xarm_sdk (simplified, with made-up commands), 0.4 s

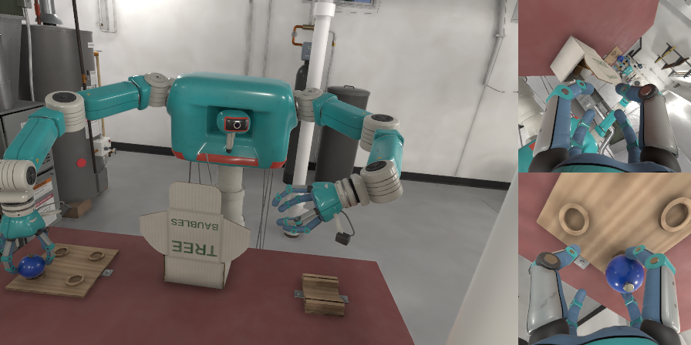R 579 -406 48, -1 -1 -100, 100 -5 -1, 82, tips 0 -51 124, 46 0 123, 0 44 123, -51 0 123. L 578 182 232, -6 -87 -49, 100 -7 0, 46, tips 0 29 123, 29 0 123, 0 -30 123, -30 0 123. Base. Camera 1201 130 564, -93 -1 -36, -5 99 9
right.set_servo_cartesian([578.5, -405.6, 47.9, -179.4, 0.6, 87.2])
right.set_gripper_position(552)
right.move_thumb(0.0, -51.1, 123.5)
right.move_index(45.9, 0.0, 123.3)
right.move_middle(0.0, 44.2, 123.5)
right.move_ring(-50.9, 0.0, 123.0)
left.set_servo_cartesian([578.5, 182.3, 232.2, 179.7, 60.8, 85.6])
left.set_gripper_position(308)
left.move_thumb(0.0, 29.4, 123.0)
left.move_index(29.4, 0.0, 123.1)
left.move_middle(0.0, -29.7, 123.1)
left.move_ring(-29.8, 0.0, 122.8)
base.move(0.0, 0.0, 0.0)

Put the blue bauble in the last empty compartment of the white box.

right.set_servo_cartesian([578.1, -405.7, 65.8, -179.4, 0.6, 87.2])
right.set_gripper_position(448)
right.move_index(41.3, 0.0, 123.3)
right.move_middle(0.0, 39.6, 123.5)
left.set_servo_cartesian([578.6, 182.2, 232.2, 179.7, 60.7, 85.6])
left.set_gripper_position(309)
left.move_thumb(0.0, 29.5, 123.0)
left.move_index(29.7, 0.0, 123.2)
left.move_middle(0.0, -30.3, 122.9)
left.move_ring(-30.1, 0.0, 122.9)
base.move(0.1, 0.0, 0.0)
